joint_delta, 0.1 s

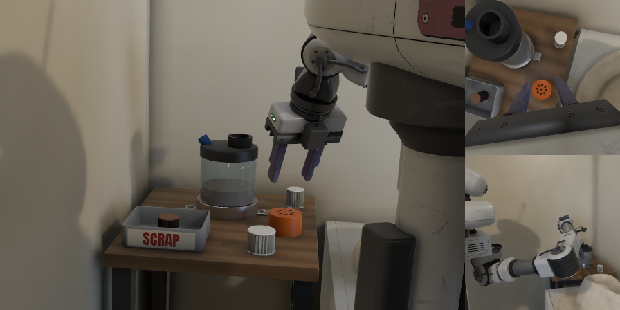R joints 64 103 -69 115 -88 88 52, 735 -26 946, 41 2 -91, 3 -100 -1, 50. Torso joints 484. Base. Camera -267 428 1221, 92 -32 -22, -32 -95 4

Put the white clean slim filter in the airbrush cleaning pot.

R468504472392471499467503 B500500500
